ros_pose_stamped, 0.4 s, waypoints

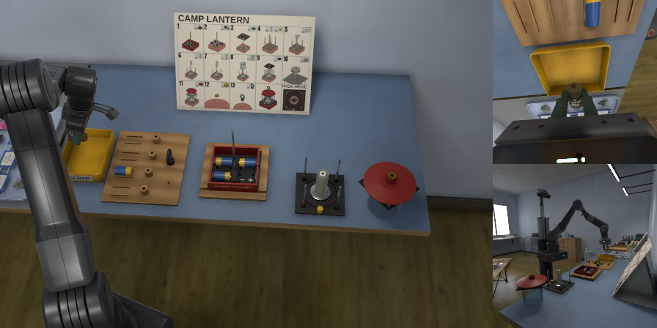R 524 361 894, -10 29 -95, -95 -30 0, 25. Camera -192 -496 2067, 55 26 -80, 39 -92 -3
pose: {position: {x: 0.5244, y: 0.3609, z: 0.8936}, orientation: {x: -0.797, y: 0.584, z: 0.126, w: 0.091}}
gripper: {position: 0.0249}

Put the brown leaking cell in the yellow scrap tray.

pose: {position: {x: 0.5206, y: 0.3795, z: 0.8875}, orientation: {x: -0.794, y: 0.587, z: 0.126, w: 0.091}}
gripper: {position: 0.0190}
